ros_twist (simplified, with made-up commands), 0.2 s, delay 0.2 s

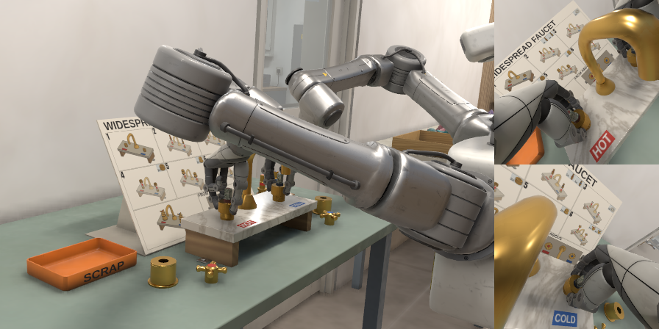R 557 -96 108, 0 -1 -100, 95 -30 0, 32, tips 15 27 134, 26 74 136, 7 75 135, -11 43 68. L 556 109 106, -1 -1 -100, -96 29 0, 31, tips 15 -27 134, 27 -75 136, 7 -75 135, -11 -44 69. Base. Camera -112 996 428, 56 -80 -21, -81 -58 5

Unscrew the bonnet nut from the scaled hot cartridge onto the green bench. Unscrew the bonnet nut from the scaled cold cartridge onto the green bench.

right_twist: {linear: {x: 0.000, y: 0.000, z: 0.000}, angular: {x: 0.00, y: 0.00, z: 1.93}}
right_gripper: {position: 0.017}
right_thumb: {thumb_x: 0.000, thumb_y: 0.000, thumb_z: 0.000}
right_index: {index_x: 0.000, index_y: 0.000, index_z: 0.000}
right_middle: {middle_x: 0.000, middle_y: 0.000, middle_z: 0.000}
right_ring: {ring_x: 0.000, ring_y: 0.003, ring_z: -0.009}
left_twist: {linear: {x: 0.001, y: 0.002, z: 0.003}, angular: {x: -0.01, y: 0.00, z: 1.95}}
left_gripper: {position: 0.017}
left_thumb: {thumb_x: 0.000, thumb_y: 0.000, thumb_z: 0.000}
left_index: {index_x: -0.001, index_y: -0.005, index_z: -0.001}
left_middle: {middle_x: 0.000, middle_y: 0.000, middle_z: 0.000}
left_ring: {ring_x: 0.000, ring_y: -0.003, ring_z: -0.010}
cmd_vel: {linear: {x: 0.000, y: 0.000}, angular: {z: 0.00}}
